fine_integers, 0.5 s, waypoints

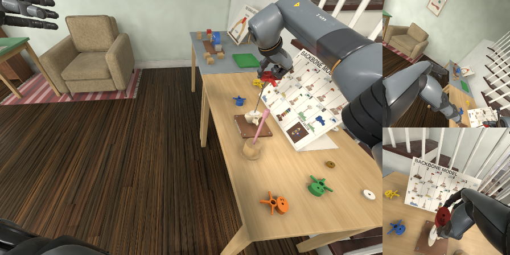R 768 -101 1024, 30 12 -95, 22 -97 -5, 30, tips 16 14 123, 26 76 125, 6 45 64, -14 43 56. L 433 419 1259, 62 -73 -28, -74 -67 10, 96, tips 17 13 122, 29 -106 123, 6 -107 125, -18 -107 121. Base. Head 16 45. Camera 128 23 1329, 68 19 -71, 28 -96 0
76798,-10132,102359,-29989,-3256,-4877,2997,1628,1367,12350,2613,7550,12507,560,4478,6360,-1355,4276,5637,43252,41871,125920,19894,-7978,14275,9600,1684,1265,12195,2906,-10595,12350,560,-10687,12460,-1799,-10704,12098,0,0,0,2796,7885

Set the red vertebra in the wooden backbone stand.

76764,-10162,101017,-29984,-3256,-4887,1462,1932,3074,12142,2519,5909,12187,560,4487,6362,-1345,4280,5629,43241,41843,125932,19895,-7980,14276,9600,1683,1261,12196,2906,-10594,12350,560,-10686,12460,-1800,-10705,12098,14,-1,-2,2796,7885
